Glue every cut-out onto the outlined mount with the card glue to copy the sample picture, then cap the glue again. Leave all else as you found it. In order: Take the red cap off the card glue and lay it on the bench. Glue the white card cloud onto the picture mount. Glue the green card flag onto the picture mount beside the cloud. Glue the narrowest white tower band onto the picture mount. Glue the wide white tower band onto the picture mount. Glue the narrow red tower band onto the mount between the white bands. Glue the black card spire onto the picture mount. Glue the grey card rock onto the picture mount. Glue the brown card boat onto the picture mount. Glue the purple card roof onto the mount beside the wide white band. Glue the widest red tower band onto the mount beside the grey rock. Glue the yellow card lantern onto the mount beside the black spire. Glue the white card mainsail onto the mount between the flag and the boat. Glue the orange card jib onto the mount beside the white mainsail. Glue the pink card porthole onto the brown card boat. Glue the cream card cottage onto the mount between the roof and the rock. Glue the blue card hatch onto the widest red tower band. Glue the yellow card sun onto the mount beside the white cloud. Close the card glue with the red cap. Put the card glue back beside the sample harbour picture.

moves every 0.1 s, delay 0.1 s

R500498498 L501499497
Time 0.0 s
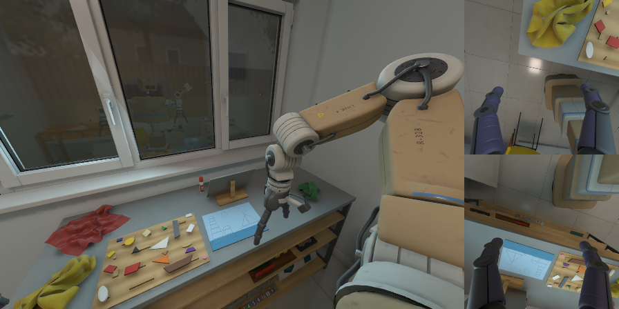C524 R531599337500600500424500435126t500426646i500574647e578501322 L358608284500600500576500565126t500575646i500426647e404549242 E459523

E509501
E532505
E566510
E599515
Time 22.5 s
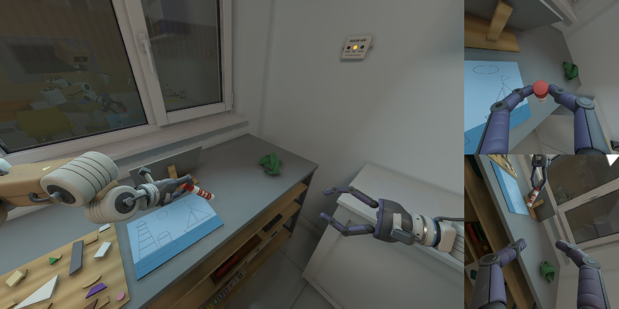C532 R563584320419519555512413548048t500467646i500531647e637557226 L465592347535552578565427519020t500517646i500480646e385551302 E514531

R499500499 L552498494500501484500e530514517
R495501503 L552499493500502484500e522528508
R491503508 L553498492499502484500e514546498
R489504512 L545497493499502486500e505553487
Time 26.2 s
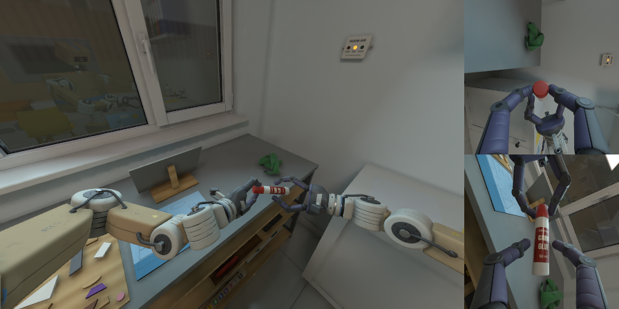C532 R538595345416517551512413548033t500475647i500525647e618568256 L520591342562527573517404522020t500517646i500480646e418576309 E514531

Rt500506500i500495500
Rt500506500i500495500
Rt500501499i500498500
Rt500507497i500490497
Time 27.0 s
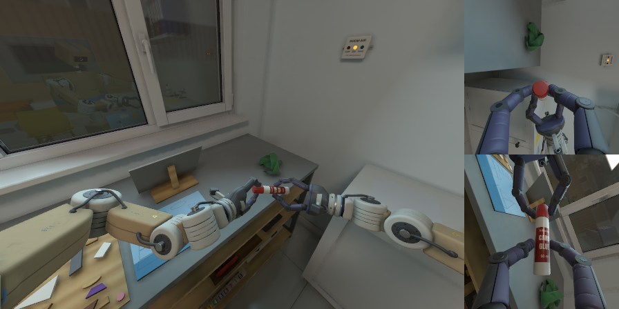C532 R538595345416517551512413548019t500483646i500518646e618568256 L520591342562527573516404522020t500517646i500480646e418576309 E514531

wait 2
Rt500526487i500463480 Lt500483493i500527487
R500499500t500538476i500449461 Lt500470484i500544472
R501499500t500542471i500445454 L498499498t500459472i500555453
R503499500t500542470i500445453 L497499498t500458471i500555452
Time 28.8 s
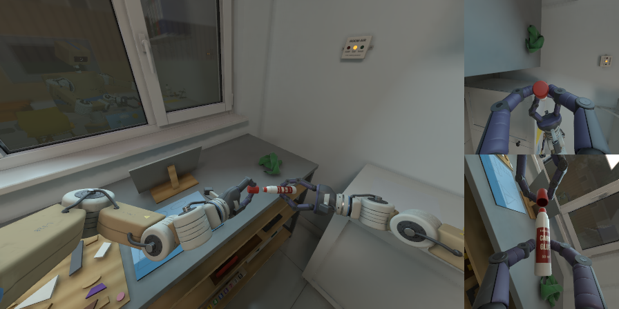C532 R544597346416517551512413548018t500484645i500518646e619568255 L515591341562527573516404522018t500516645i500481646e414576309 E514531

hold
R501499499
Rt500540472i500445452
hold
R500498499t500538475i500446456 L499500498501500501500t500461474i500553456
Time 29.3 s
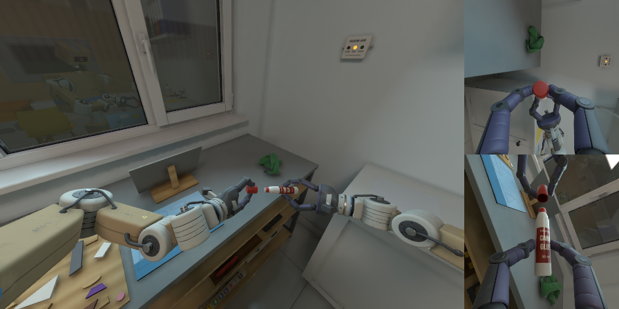C532 R546597346416517551512413548018t500484645i500518646e619568255 L515590341562527573516404522018t500516645i500481646e413576309 E514531

R507499500501500498500t500534480i500451464 L497502501502501505500t500466479i500549464
R514500501504500495500t500530484i500456471 L496506506503502510500t500470484i500544472
R517500497509500489500t500527486i500459475 L494510511505503516500t500473486i500541475
R516497492514500483500t500525488i500461478e513482492 L492513515506504521500t500475488i500538478
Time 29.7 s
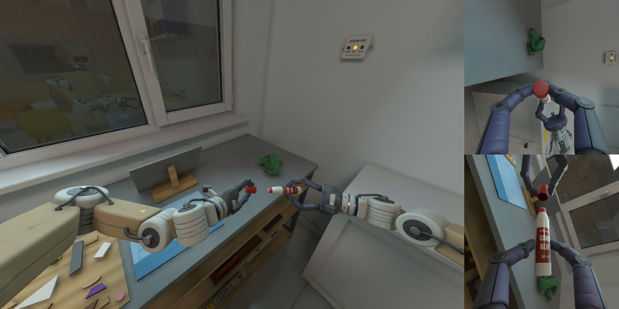C532 R550598346417519552507411544018t500484645i500518646e620567255 L514592344561531573527405518018t500517645i500481646e412574309 E514531

R515494487516499479500t500524489i500463480 L491515516506504524500t500476489i500537480
R513493483516498478500t500523490i500465481 L490516517505505524500t500477489i500535481
R513493481515497478500i500466482 L490517519505506525500t500477489i500534482
R512492481514496478500t500522490 L490517518505507525500t500478490i500533483
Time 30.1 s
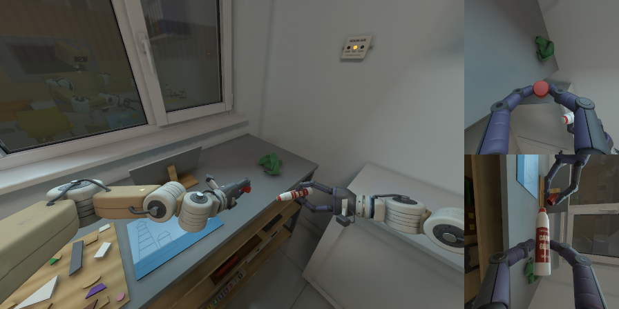C532 R557596340425533557474405520019t500483646i500518646e628556247 L509600353552545573561421505019t500517646i500482646e412570311 E514531

R512492481514496477500i500467483 L490516518504508525500
R511493481514495477500 L490515518503508524500
R512492481513494477500t500522490i500468483 L491515518503509524500i500532484
R512492482512493478500 L491515518503509523500t500479490
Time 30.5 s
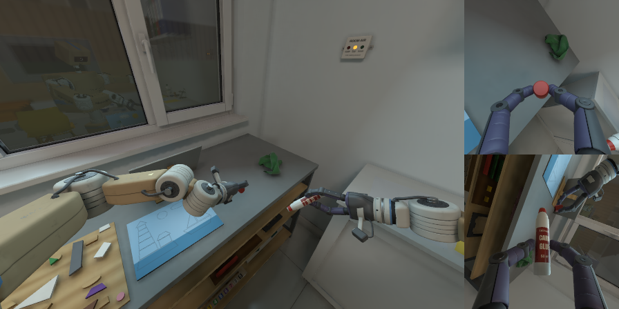C532 R562594333433543560447415501019t500483646i500518646e632550242 L506606360544556570582443494019t500517646i500482646e416566313 E514531

R511492481512493477500i500468484 L491515518502510523500
R511493481511493477500 L491514518501511523500
R511493482510492477500e503483489 L491514518501511522500
R511493482509491477500 L492515517501511521500
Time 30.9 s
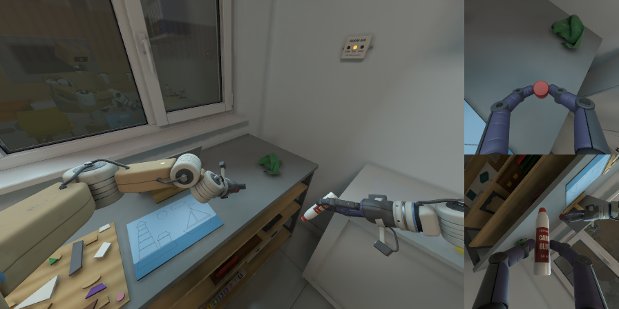C532 R568592326443554562423439482019t500483646i500518646e635544235 L502614368534567566594474479019t500517646i500482646e422560316 E514531

R512492482509490476500 L493520514500511520500
R512493482508490477500 L495523509500510517500
R511492481507489477500 L497524504500506510500
R510493482506489478500 L498520501500502503500
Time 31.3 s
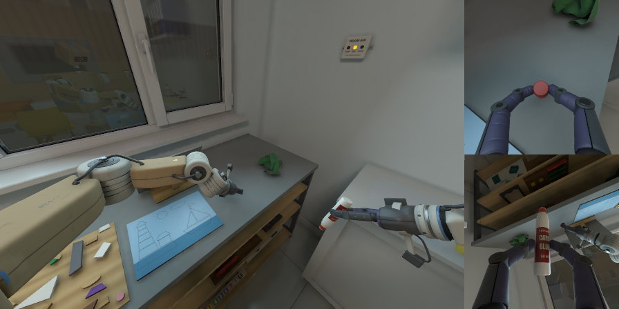C532 R574590318454564562411472464019t500483646i500518646e637538229 L500623373524574562593500464019t500517646i500482646e429558317 E514531

R508494486505491482500 L498512499
R505495491503494487500
R502497495501497493500
hold
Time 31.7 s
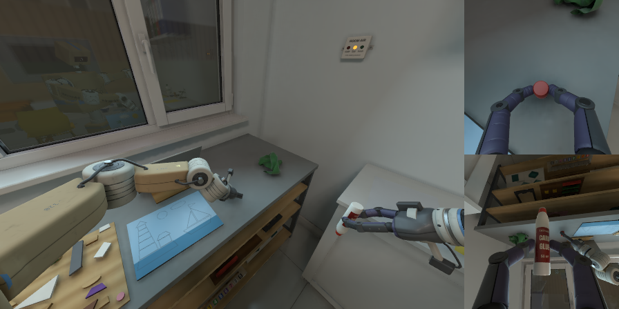C532 R577588313463570562412496452019t500483646i500518646e637535227 L500628374524575562593501463019t500517646i500482646e430560316 E514531

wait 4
R498498499 L499498500
hold
R498498499
hold
hold
L498500499
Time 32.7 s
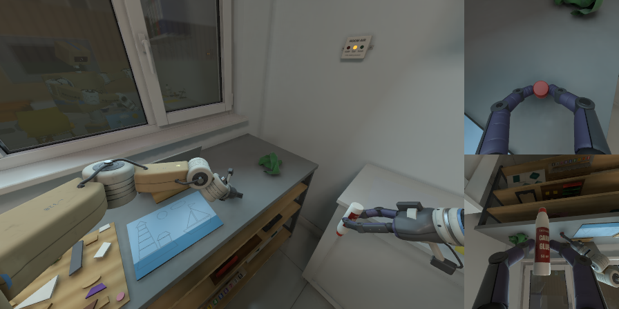C532 R577588313463570561412496452019t500483646i500518646e637534227 L500628374524575562593500463019t500517646i500482646e430560316 E514531

L498502499
L498504500
L498505500
L498505499
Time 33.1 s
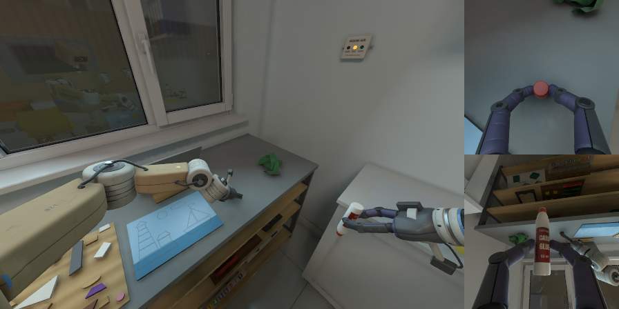C532 R577588313463570561412496452019t500483646i500518646e637534227 L499630374524575562593501463019t500517646i500482646e430561316 E514531

L499503499t500484494i500524490
L499501499t500494498i500509497
Lt500501500i500499500
Lt500503500i500497500
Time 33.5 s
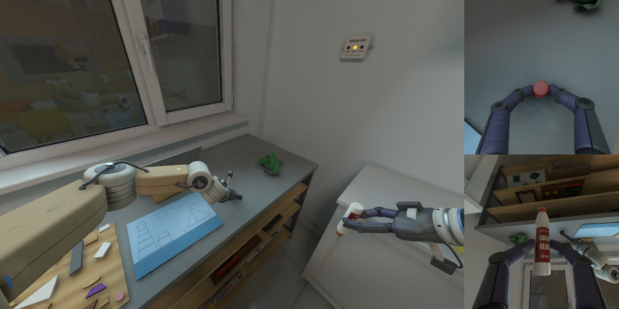C532 R577588313463570561412496452019t500483646i500518646e637534227 L499631374524575562593500464022t500519646i500480646e430562316 E514531

Lt500505500i500496500
Lt500507500i500494500
Li500496500
Rt500521491 Lt500503500
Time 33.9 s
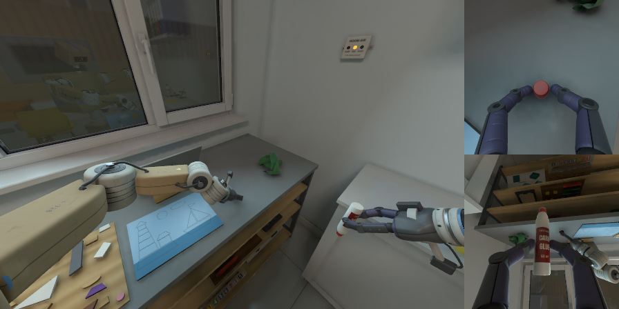C532 R577588313463570561412496452019t500483646i500518646e637534227 L499631374524575562593500463032t500525646i500476646e430562316 E514531

hold
hold
L497493495t500507500i500493500
L495488490
L492481485
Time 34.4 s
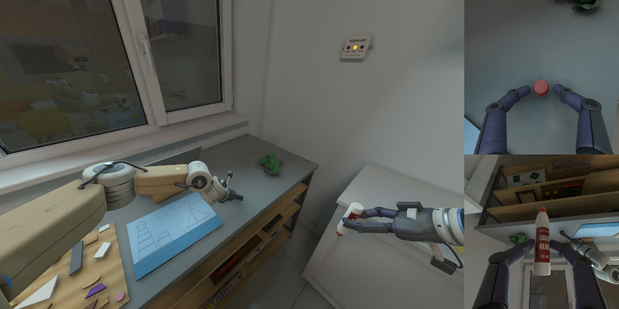C532 R577588313463570561412496452019t500483646i500518646e637534227 L499630373524575562593500463041t500530646i500472646e429561316 E514531

L488478480499499500500i500497500
L477478476494499502500
L467480474488500504500
L460483473485500505500e480477500
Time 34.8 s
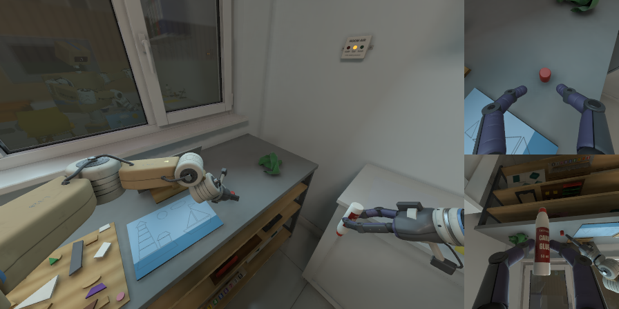C532 R577588313463570561412496452019t500483646i500518646e637534227 L492622364523578558593500464049t500533646i500468646e423558316 E514531

L458484473485500506500e481468499
L458485473485500506500e481462497
L458486473485499506500e480461495
Re499499502 L458487473484499506500e480462492
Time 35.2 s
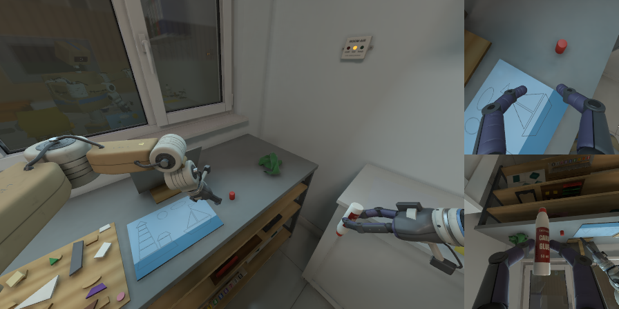C532 R577588313463570561412496452019t500483646i500518646e637534227 L475616353516590541593500463049t500533646i500467646e413545316 E514531

L458486474484500506500e480463489
L458485474484500506500e481466487
L457485473484500506500e482467485
L458486473485500506500e485469484
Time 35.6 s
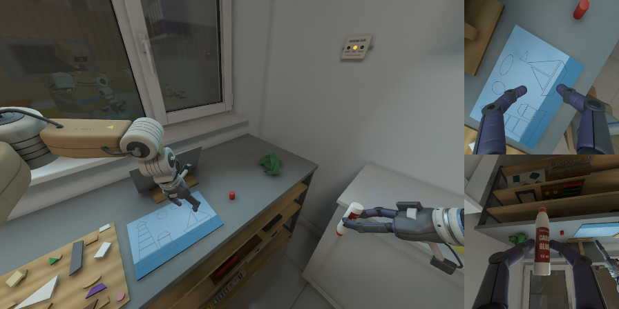C532 R577588313463570561412496452019t500483646i500518646e637534227 L457611341508597521593500464049t500533646i500467646e404530311 E514531

L459486474485500506500e487475485
L467489479487500505500e491487490
L477492485491500503500e495492494
L488495492495499502500e499494497
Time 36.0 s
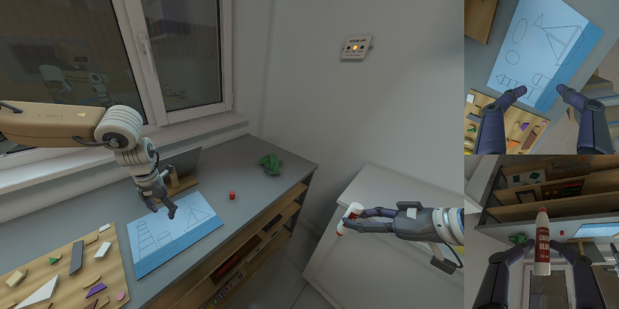C532 R577588313463570561412496452019t500483646i500518646e637534227 L442606332501600503593500463049t500533646i500467646e397520305 E514531

L495497496
hold
hold
Lt500501500
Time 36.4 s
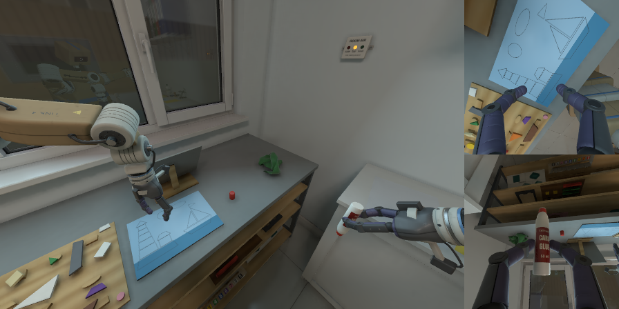C532 R577588313463570561412496452019t500483646i500518646e637534227 L440605330500600500593500464049t500533646i500467646e396519304 E514531

Lt500506502i500494502
Lt500520503i500480503
Lt500529502i500467502
Lt500532498i500466498
Li500476497
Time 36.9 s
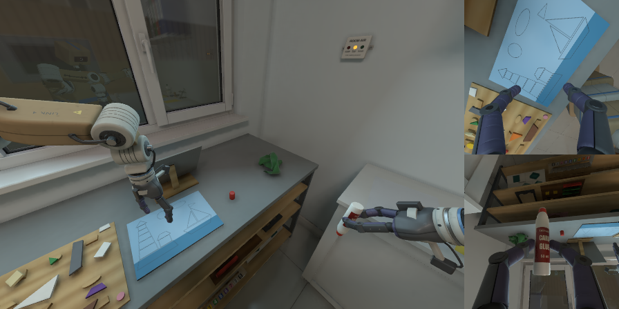C532 R577588313463570561412496452019t500483646i500518646e637534227 L440605330500600500593500464085t500551649i500450650e396519304 E514531

Lt500513497
hold
hold
hold
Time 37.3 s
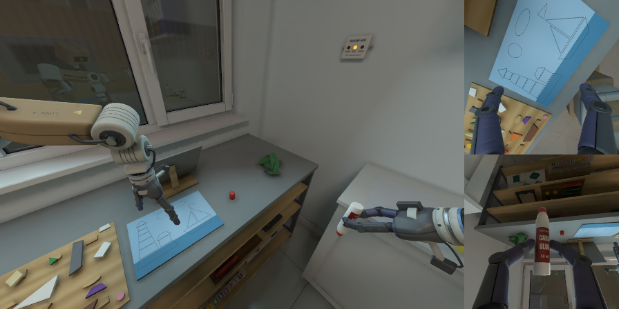C532 R577588313463570561412496452019t500483646i500518646e637534227 L440605330500600500593500464126t500574646i500426647e396519304 E514531

hold
B500500506
B500500516
B499501527
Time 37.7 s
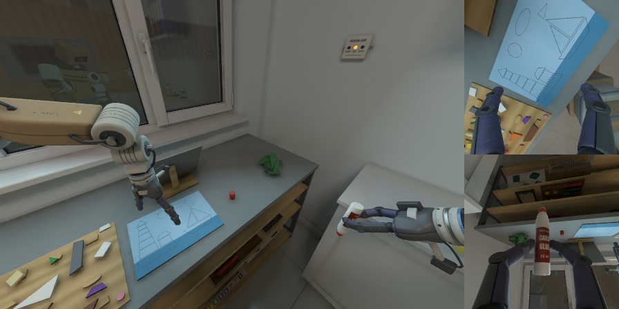C532 R577588313463570561412496452019t500483646i500518646e637534227 L440605330500600500593500464126t500575646i500426647e396519304 E514531

B499501539
L499499499 B499502549
B499502558
B498502565
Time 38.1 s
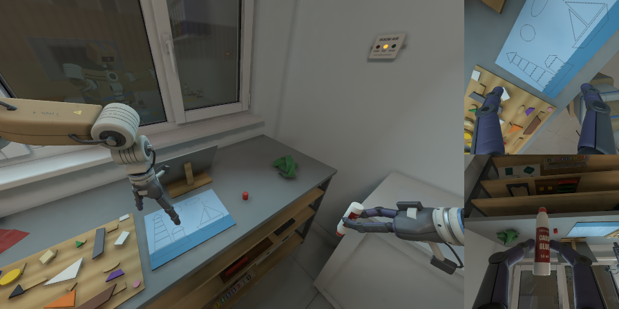C532 R577588313463570561412496452019t500483646i500518646e637534227 L440605330500600500593500464126t500575646i500426647e396519304 E514531

B498502572
B498502576
B498502580
B498502581
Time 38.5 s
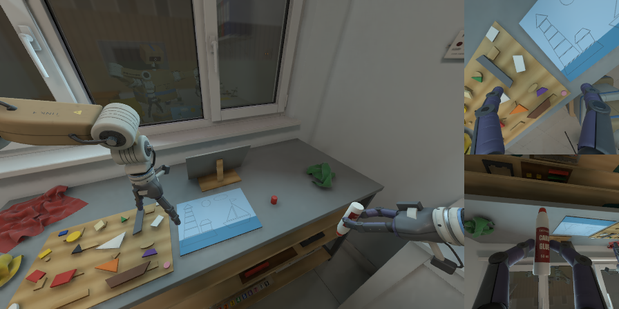C532 R577588313463570561412496452019t500483646i500518646e637534227 L440605330500600500593500464126t500575646i500426647e396519304 E514531

B498503580
B498503576
B498502573
B498502565
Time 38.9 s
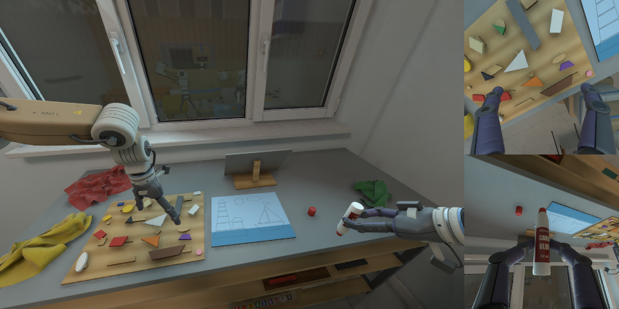C532 R577588313463570561412496452019t500483646i500518646e637534227 L440605330500600500593500464126t500575646i500426647e396519303 E514531

R500499498501500500500 B499502558
R500499499 B499501550
B499501540
B499501528
